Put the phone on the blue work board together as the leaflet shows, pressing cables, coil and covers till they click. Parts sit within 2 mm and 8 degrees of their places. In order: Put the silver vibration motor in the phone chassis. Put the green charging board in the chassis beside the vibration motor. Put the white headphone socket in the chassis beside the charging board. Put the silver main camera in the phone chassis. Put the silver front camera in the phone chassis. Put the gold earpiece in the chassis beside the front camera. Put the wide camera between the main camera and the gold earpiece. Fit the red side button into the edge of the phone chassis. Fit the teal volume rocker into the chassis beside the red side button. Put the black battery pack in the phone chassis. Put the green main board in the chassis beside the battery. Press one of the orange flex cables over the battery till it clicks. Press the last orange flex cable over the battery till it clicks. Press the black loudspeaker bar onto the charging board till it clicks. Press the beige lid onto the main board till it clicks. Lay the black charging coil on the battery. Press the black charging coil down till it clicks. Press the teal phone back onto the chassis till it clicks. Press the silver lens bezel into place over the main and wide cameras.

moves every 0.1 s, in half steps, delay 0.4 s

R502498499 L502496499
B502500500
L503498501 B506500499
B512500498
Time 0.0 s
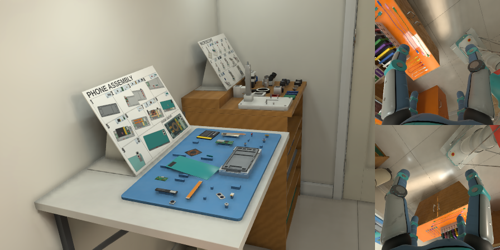C520 R698555441500600500479500402126t500427623i572500623m500572623r428500623e737514501 L652549354500600499520501598126t500573623i573500623m500427623r427500623e706508308

B518500497
B524500495
B529500493
R503496501 B535499492
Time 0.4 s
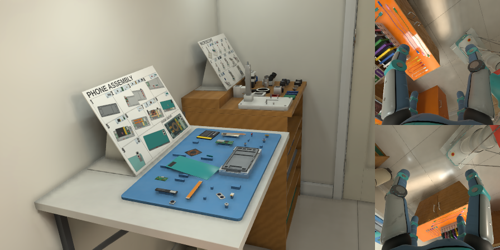C520 R697555441500600500479500402126t500427623i572500623m500572623r428500623e736514501 L651549354500600499520501598126t500573623i573500623m500427623r427500623e705508308

B541499492
B547499495
B551498495
B555498493
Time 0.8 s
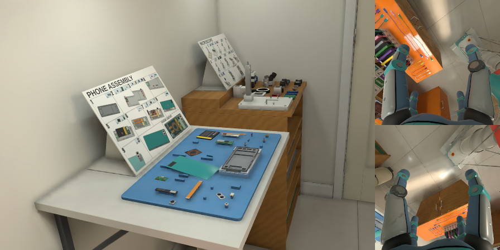C520 R686555445500600500478500402126t500427623i572500623m500572623r428500623e727514503 L639549358500600499521501598126t500573623i573500623m500427623r427500623e695508311

B559498496
B563498496
B567497495
B569497495
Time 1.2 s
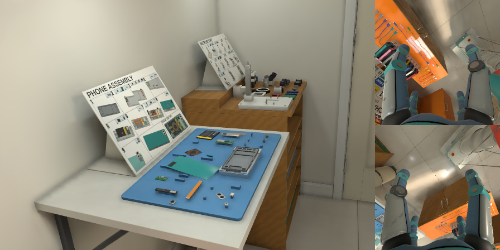C520 R667555452500600500475500403126t500427623i572500623m500572623r428500623e712514509 L617549367500600499525500597126t500573623i573500623m500427623r427500623e673508317

B570497498
B572497500
B573497501
B574498502
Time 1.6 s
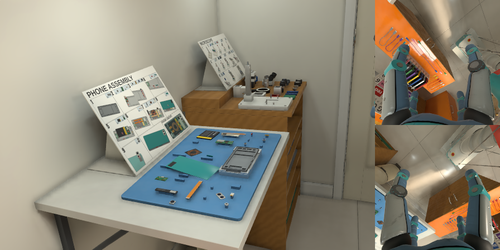C520 R642555462500600500471500404126t500427623i572500623m500572623r428500623e689514517 L589549379500600499528500596126t500573623i573500623m500427623r427500623e644508327

B574498503
B574498501
B572498501
B571498501
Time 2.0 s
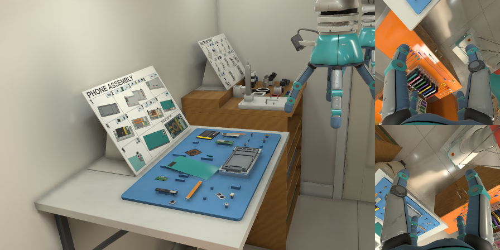C520 R614555475500600500468500405126t500427623i572500623m500572623r428500623e664514528 L558549393501600499532501595126t500573623i573500623m500427623r427500623e611508340

B569498502
B567499502
B563499502
B560499501
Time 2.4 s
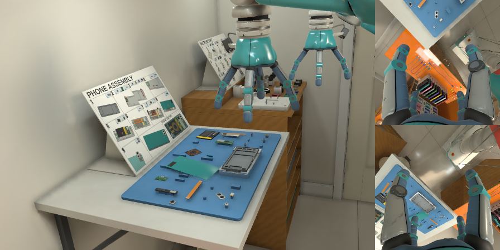C520 R586555487500600500465500406126t500427623i572500623m500572623r428500623e637514539 L527549408501600499535501594126t500573623i573500623m500427623r427500623e578508353

B557499501
B552499502
B547499503
B542499504
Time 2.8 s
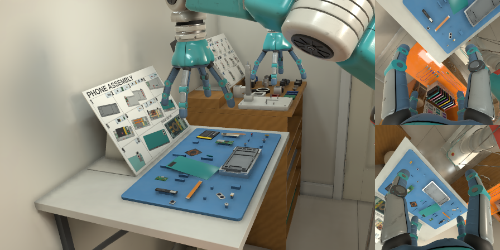C520 R559555501500600500462500408126t500427623i572500623m500572623r428500623e608514552 L497549423500600499537501593126t500573623i573500623m500427623r427500623e543508368

B538499505
B532499505
L503496498 B526499506
B520499507
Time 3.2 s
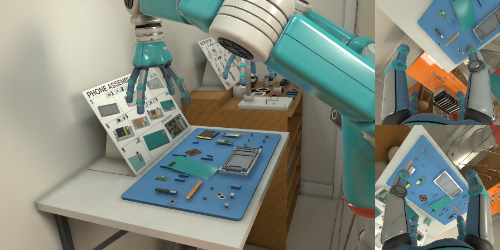C520 R542555509500600500460500408126t500427623i572500623m500572623r428500623e595514559 L480549433500600499539501592126t500573623i573500623m500427623r427500623e526508376

B514499507
B508499507
hold
hold
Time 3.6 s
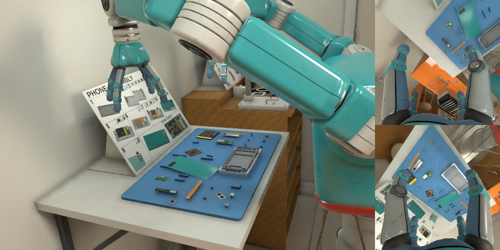C520 R531555515500600500459500409126t500427623i572500623m500572623r428500623e583514565 L468549440501600499540501592126t500573623i573500623m500427623r427500623e512508383

hold
hold
hold
hold
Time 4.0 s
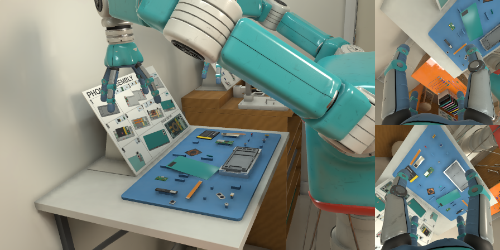C520 R528555515500600500460500408126t500427623i572500623m500572623r428500623e578514566 L465549439500600499539501592126t500573623i573500623m500427623r427500623e509508383

hold
hold
hold
Li501500500r499500500
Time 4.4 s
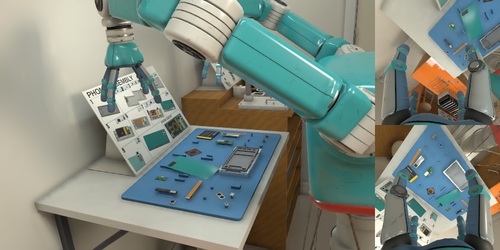C520 R528555516500600500460500408126t500427623i572500623m500572623r428500623e578514566 L465549439500600499539501592126t500573623i573500623m500427623r427500623e509508383

Li507500497r493500497
Li513500493r487500493
Li519500488r481500488
hold
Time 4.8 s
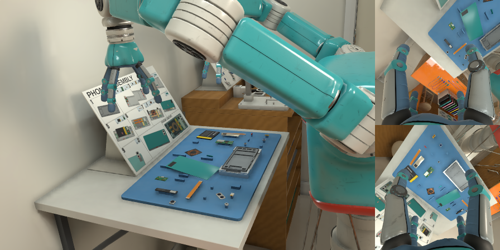C520 R528555516500600500460500408126t500427623i572500623m500572623r428500623e578514566 L465549439500600499539501592126t500573623i573500623m500427623r427500623e509508383

Li512500491r488500491
Li507500494r493500494
hold
hold
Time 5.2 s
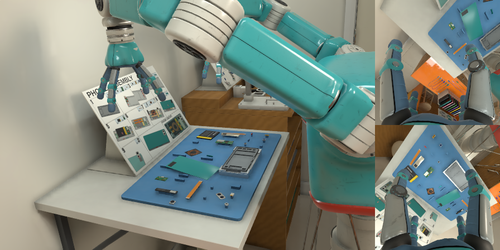C520 R528555515500600500460500408126t500427623i572500623m500572623r428500623e578514566 L465549439500600499539501592126t500573623i587500616m500427623r413500616e509508383

R508490512 L514500496t500493500m500508500
R515482526 L529504493t500488500m500512500
R524484547 L548512490t500488500m500512500
R530490564500502500500 L566524487t500491499m500511499
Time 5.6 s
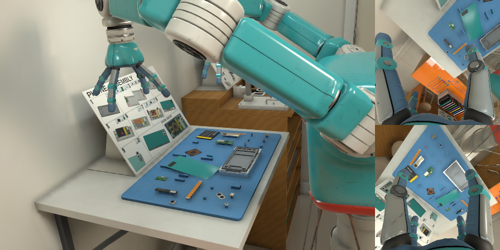C520 R528555515500600500460500408126t500427623i572500623m500572623r428500623e578514566 L465549439500600499539501592126t500573623i596500608m500427623r404500608e509508383

R531498566 L578538484t500493500m500511500
R525504553 L584548483t500495500m500511500
R518508534 L582558479t500495500m500512500e516502451
R510510519 L579564481t500494500m500512499
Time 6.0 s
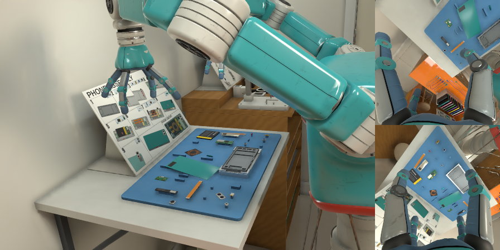C520 R531553523500600500460500408126t500427623i572500623m500572623r428500623e582515570 L473551437500600499539501592108t500561623i596500608m500439623r404500608e511507379

R506506508 L572568486t500493500m500512495
L567574485500502500500t500492500m500512492
L562580485t500492500m500513489
L559582487t500492498m500511492e494512492
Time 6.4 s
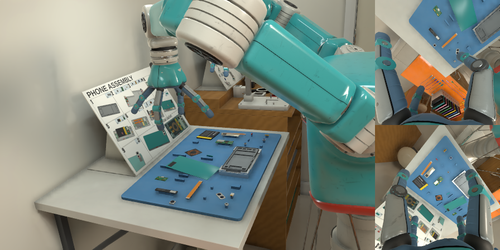C520 R535554533500600500460500409126t500427623i572500623m500572623r428500623e590517577 L490563434500600499539501592089t500554623i596500608m500452623r404500608e514507367

L551584490t500491495m500511495e489512502
L542588491t500490491m500510498e481518510
L533590492502500499500t500489489m500512499e476522518
L527586494t500489493m500505500
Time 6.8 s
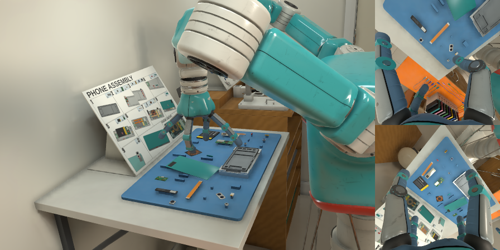C520 R536555534500600500460500409126t500427623i572500623m500572623r428500623e591518578 L504580431500600499540501592064t500545623i596500608m500468614r404500608e514510362

L519572497t500491496m500505500
L511556498t500493499m500503500
L504540499t500495499m500503500
L503526501t500495500
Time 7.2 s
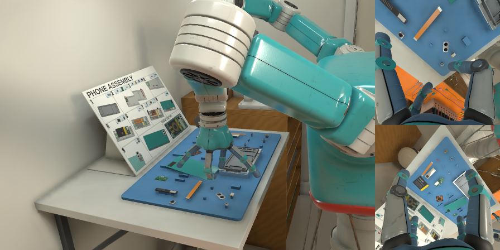C520 R536555534500600500459500409126t500427623i572500623m500572623r428500623e591518578 L513600430500600500540500592039t500532613i596500608m500479611r404500608e511514364

L502514499t500494500
L502508499
L502504499t500495500
L500500500t500499499m500503499
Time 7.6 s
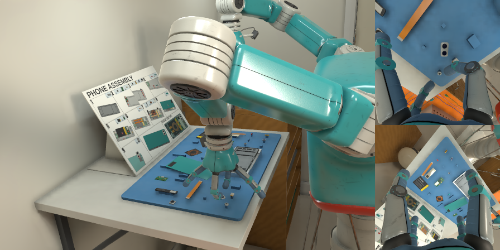C520 R536555534500600500459500409126t500427623i572500623m500572623r428500623e591518578 L515612430500600500540500592026t500523611i596500608m500483611r404500608e505519370

L500498500t500497498i499500501m500507496r501500501
Lt500499499i500500501m500502499r500500501
Lt500499501m500498501
hold
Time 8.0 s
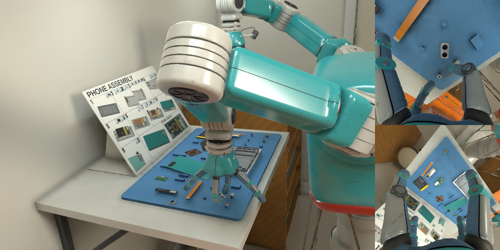C520 R536555534500600500459500409126t500427623i572500623m500572623r428500623e591518578 L515614430500600500540500592021t500518611i596500608m500483611r404500608e504520370

hold
hold
R502496499 L502496499
R502494499
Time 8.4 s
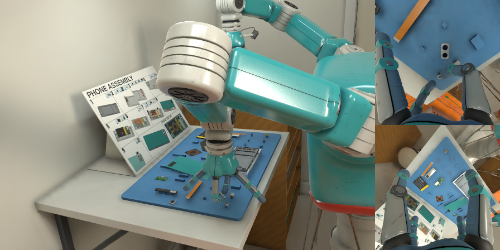C520 R536555534500600500459500409126t500427623i572500623m500572623r428500623e591518578 L515614430500600500540500592017t500516611i596500608m500486610r404500608e504520370

L502496499
L502496499
hold
hold
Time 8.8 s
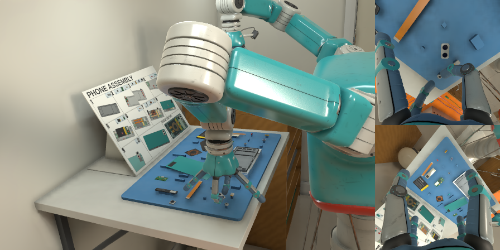C520 R536555534500600500459500409126t500427623i572500623m500572623r428500623e591518578 L515613430500600500540500592019t500516611i596500609m500484611r404500609e504520370

L507500496
L511502491500502500500
L511508491498502501500
L509512492498502501500
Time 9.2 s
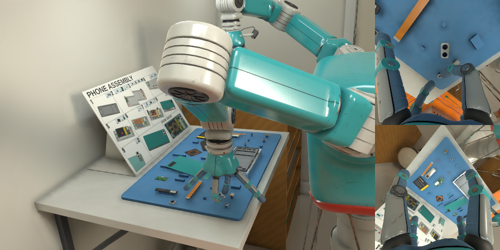C520 R536555534500600500459500409126t500427623i572500623m500572623r428500623e591518578 L515613430500600500540500592019t500516611i596500609m500484611r404500609e504520370

L507512496
L503510498
L502506499e498500508
Re503494498 L502504499
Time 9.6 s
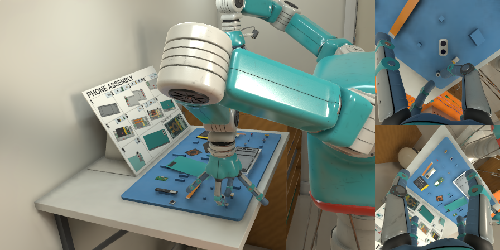C520 R536555534500600500459500409126t500427623i572500623m500572623r428500623e591518578 L516615428500600499541501591019t500516611i596500609m500484611r404500609e504521370

hold
hold
hold
R502498499
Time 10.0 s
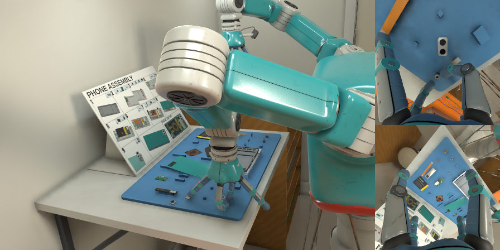C520 R536555534500600500459500409126t500427623i572500623m500572623r428500623e591518578 L517617428500600499542501591019t500516611i596500609m500484611r404500609e503522371

Lt500496500m500504500
Lt500495500m500505500
Lt500495500m500505500
Lt500495500m500505500
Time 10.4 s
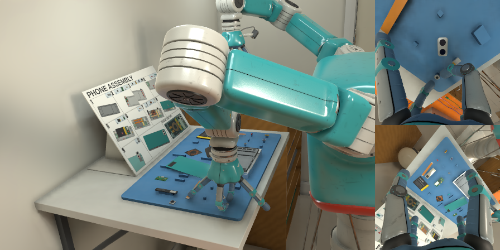C520 R536555534500600500459500409126t500427623i572500623m500572623r428500623e591517578 L517618428500600499542501591019t500516611i596500609m500484611r404500609e503522371

Lt500495500m500505500
Lt500495500m500505500
Lt500495500m500506500
Lt500498498m500503497
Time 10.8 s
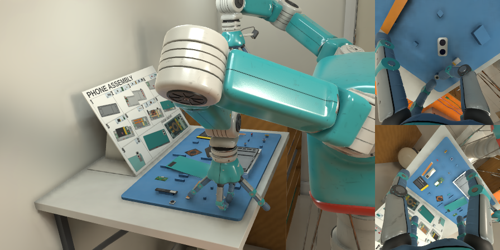C520 R536555534500600500459500409126t500427623i572500623m500572623r428500623e591517578 L517618428500600499542501591010t500512611i596500609m500488611r404500609e503522371

Li498500501r502500501
Li498500502r502500502
Li497500503r503500503
Li496500503m500503498r504500503
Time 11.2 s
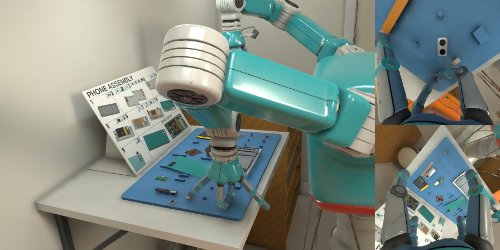C520 R536555534500600500459500409126t500427623i572500623m500572623r428500623e591517578 L517617428500600499542501591004t500508613i596500609m500490613r404500609e504521371

Li498500502r502500502
L502496499
L502488499i498500501r502500501
L502478499i499500500r501500500
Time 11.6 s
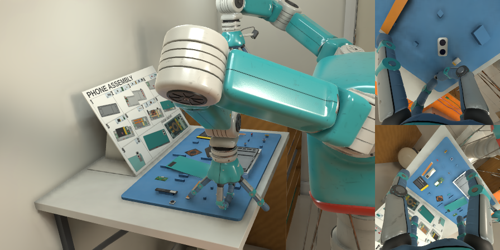C520 R536555534500600500459500409126t500427623i572500623m500572623r428500623e591517578 L517617428500600499542501591005t500508611i594500611m500490611r406500611e503522371

L501468502
L506462508i499500500r501500500
L517464532
L529472558
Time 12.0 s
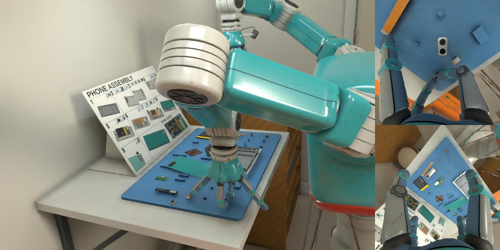C520 R536555534500600500459500409126t500427623i572500623m500572623r428500623e591517578 L517616428500600499542501591005t500509611i590500613m500490611r410500613e504521370

L537480581e493478598
L543488594499500498500e497480615
L546494599e501490621
L547500596e506502614
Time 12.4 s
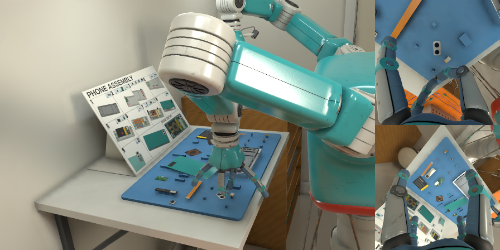C520 R536555534500600500459500409126t500427623i572500623m500572623r428500623e591517578 L520609434499600499541501591005t500508611i589500613m500490611r411500613e505517376

L541506583e509508597
L531510566e509512575
L521514543e505512552
L513516523
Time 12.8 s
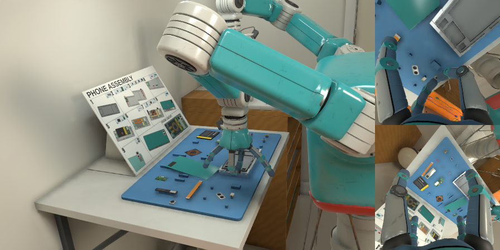C520 R536555534500600500459500409126t500427623i572500623m500572623r428500623e591517578 L527607453500600498542502591005t500508611i589500613m500490611r411500613e504514395

L504514507
L501510502
L500504500
L500502500
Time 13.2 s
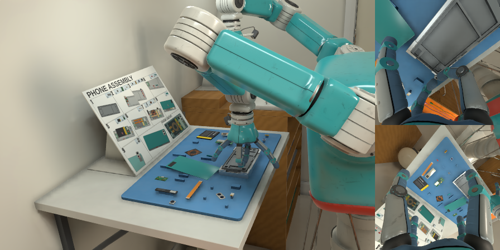C520 R536555534500600500459500409126t500427623i572500623m500572623r428500623e591517578 L533611466500600498541502591005t500508611i589500613m500490611r411500613e506517413

hold
L502498499
hold
hold
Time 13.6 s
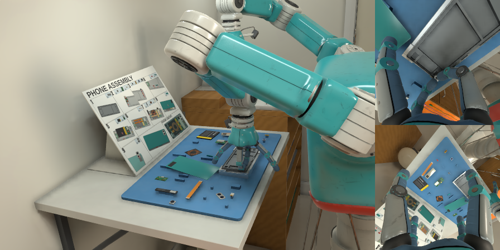C520 R536555534500600500459500409126t500427623i572500623m500572623r428500623e591517578 L533613466500600499542501591005t500508611i589500613m500490611r411500613e506518414

L500500500
L500502500
hold
L502500499
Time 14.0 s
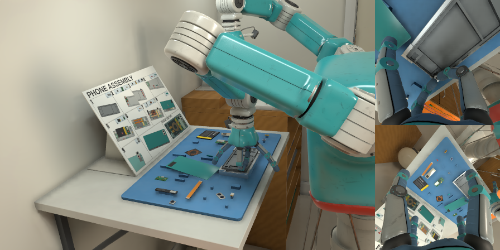C520 R536555534500600500459500409126t500427623i572500623m500572623r428500623e591517578 L533613466500600499541501591005t500508611i589500613m500490611r411500613e506518414

hold
hold
hold
hold
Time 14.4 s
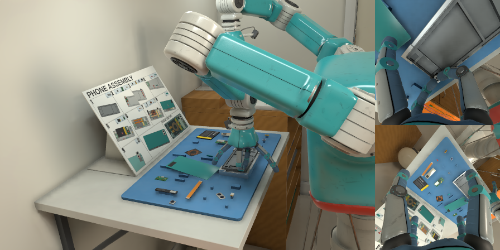C520 R536555534500600500459500409126t500427623i572500623m500572623r428500623e591517578 L533614466500600499542501591005t500508611i589500613m500490611r411500613e506518414

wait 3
L501496502
hold
hold
L502496499
hold
Lm500502499
Lt500499500m500501500
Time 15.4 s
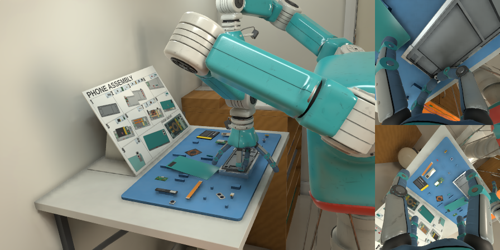C520 R536555534500600500459500409126t500427623i572500623m500572623r428500623e591517578 L533614466500600499541501591005t500508611i589500613m500490611r411500613e506518415

Lt500501500m500499500
Lt500503500m500498500
Lt500504500m500496500
Lt500510500i503500498m500490500r497500498
Lt500509500i504500497r496500497
Lm500494500
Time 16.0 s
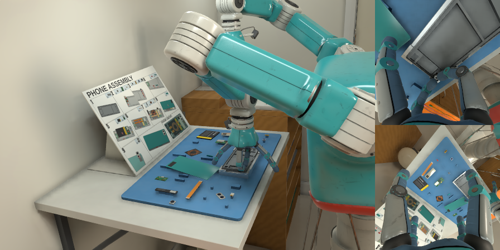C520 R536555534500600500459500409126t500427623i572500623m500572623r428500623e591517578 L533614466500600499542501591005t500508612i589500613m500490612r411500613e506518415

Li503500498r497500498
hold
Li502500499r498500499
Li502500498r498500498
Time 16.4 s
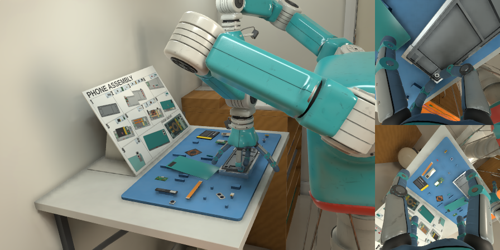C520 R536555534500600500459500409126t500427623i572500623m500572623r428500623e591517578 L533614466500600499542501591023t500518611i592500612m500482611r408500612e506518415

hold
hold
L502484499i501500499r499500499
L502470499
